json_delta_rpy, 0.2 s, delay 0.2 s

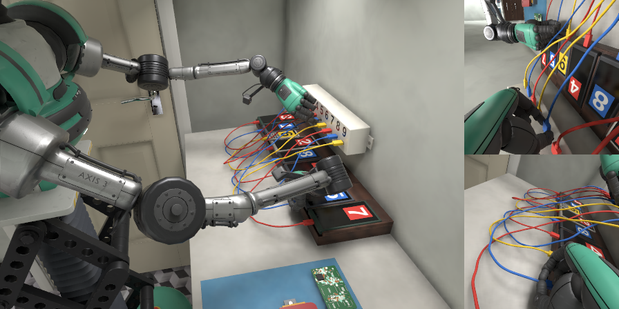R 540 -83 879, -18 13 -97, 23 97 9, 0, tips 17 40 107, 19 53 109, 7 45 63, -10 43 56, -22 42 51. L 689 114 1018, 79 -9 -61, 18 98 8, 2, tips 18 -36 124, 15 -62 126, 7 -44 65, -10 -42 58, -21 -40 53. Base. Camera 273 -641 1418, 18 83 -52, 97 -25 -6

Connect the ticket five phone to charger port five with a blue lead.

{"left": {"position": {"x": 0.9, "y": -0.8, "z": 1.2}, "grip": 0.00}}
